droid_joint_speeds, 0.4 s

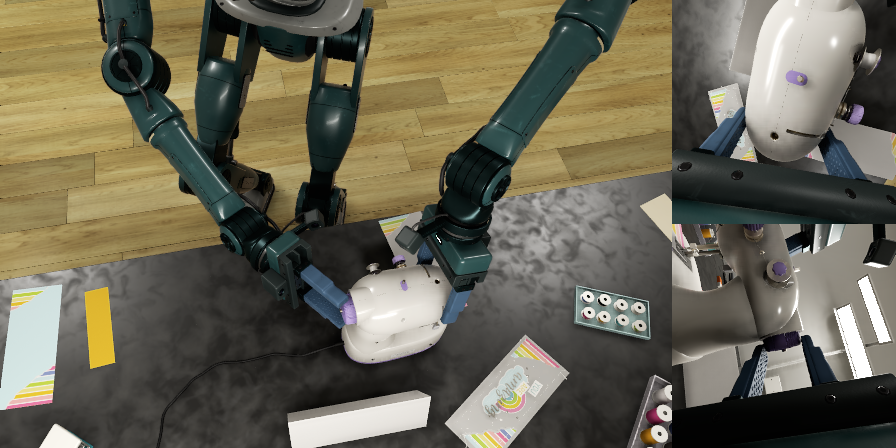R joints 58 -17 -93 35 -120 -33 -90, 560 283 156, 48 85 22, -20 -14 97, 41. L joints -45 116 25 102 -87 46 -28, 492 410 147, 34 0 -94, -80 -52 -29, 80. Torso joints 307. Camera 836 327 897, -48 -10 -87, -26 96 4

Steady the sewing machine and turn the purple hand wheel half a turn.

[-0.01, -0.06, -0.03, -0.12, -0.05, -0.10, 0.05, 0.48, 0.00, 0.00, 0.00, 0.00, 0.00, 0.00, 0.00, 0.36, 0.000]
